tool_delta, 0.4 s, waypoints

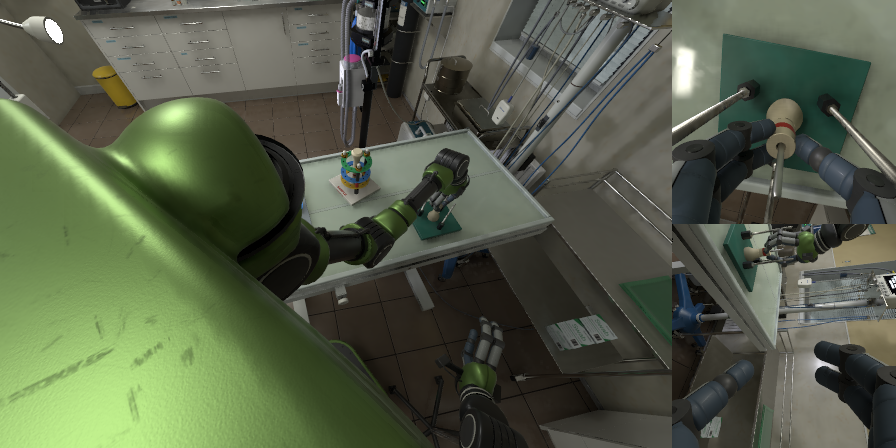R 340 615 104, 46 17 87, 8 -99 15, 49, tips 0 -34 145, 12 33 146, -12 33 146. L 388 716 554, -4 100 0, 94 4 35, 13, tips 0 15 145, 12 -15 146, -12 -14 147. Base. Head 52 57. Camera 812, 0 84 55, 100 0 0

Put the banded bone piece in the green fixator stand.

R501500500t500500500i500499500m500499500 L500500500500500498504t500503500i500497500m500497500 B500500500
